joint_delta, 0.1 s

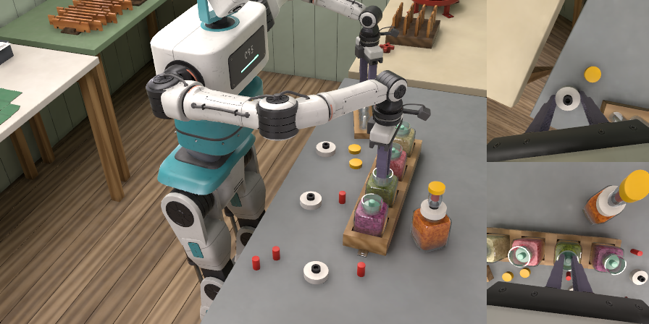R joints 96 9 -99 69 -82 85 -122, 531 -26 120, 0 0 -100, 0 -100 0, 18. L joints 108 100 -123 102 84 -75 43, 307 553 17, 0 0 -100, 64 -76 0, 59. Torso joints 401. Base. Camera 825 -1224 1096, -41 68 -61, 89 46 -8

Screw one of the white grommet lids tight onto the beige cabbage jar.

R500501500501500500500501 L506508530512502463506490 B500500500
